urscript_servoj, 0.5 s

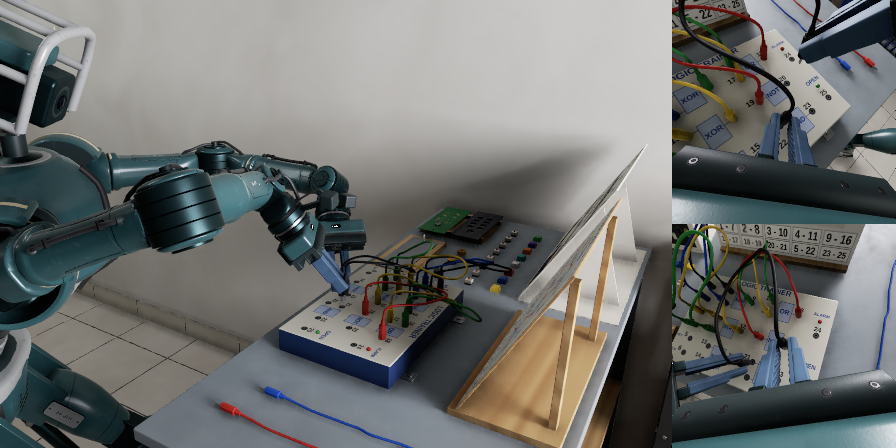R joints 118 33 -113 110 71 -76 95, 535 -151 133, 59 -17 -79, -28 -96 0, 11. L joints 88 15 -87 64 122 -62 -55, 556 -68 87, -6 -70 -71, -100 9 -1, 11. Torso joints 267. Base. Camera 314 -1067 600, 21 91 -36, 97 -23 0
servoj([2.0644, 0.5766, -1.9783, 1.9144, 1.2433, -1.3339, 1.6597]) # right
rq_move(229) # right
servoj([1.5294, 0.2600, -1.5180, 1.1095, 2.1301, -1.0759, -0.9673]) # left
rq_move(228) # left
set_torso([0.267])
set_base([0.000, 0.000, 0.0000])

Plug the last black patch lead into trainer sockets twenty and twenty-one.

servoj([1.9883, 0.5614, -2.0263, 1.9105, 1.1330, -1.2946, 1.7416]) # right
rq_move(255) # right
servoj([1.5299, 0.2590, -1.5184, 1.1091, 2.1298, -1.0757, -0.9673]) # left
rq_move(254) # left
set_base([0.000, 0.000, -0.0001])
